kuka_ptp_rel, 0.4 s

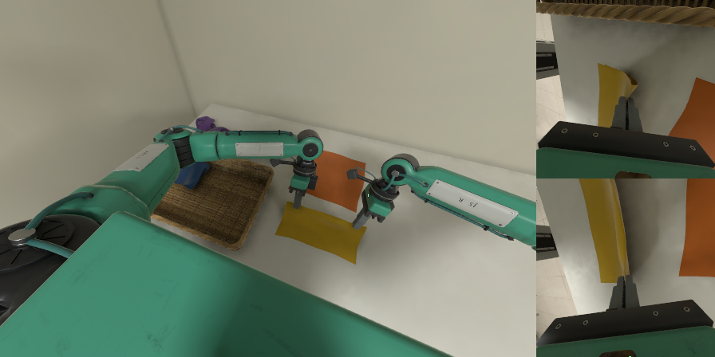R joints 74 39 -92 106 -82 84 -26, 467 -131 62, -36 13 -92, 93 4 -36, 2. L joints 64 28 -79 101 89 -96 -18, 465 62 63, -37 -7 -93, 93 -2 -37, 2. Torso joints 639. Base. Head 22 52. Camera 125 28 623, 57 23 -79, 38 -93 0

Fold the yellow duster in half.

R: PTP_REL {A1 -2.05, A2 -4.98, A3 -0.04, A4 -13.36, A5 5.46, A6 4.07, A7 -8.41}
R: GRIP(0.0)
L: PTP_REL {A1 -0.31, A2 -3.67, A3 -0.97, A4 -12.96, A5 4.42, A6 -1.79, A7 -8.31}
L: GRIP(4.2)
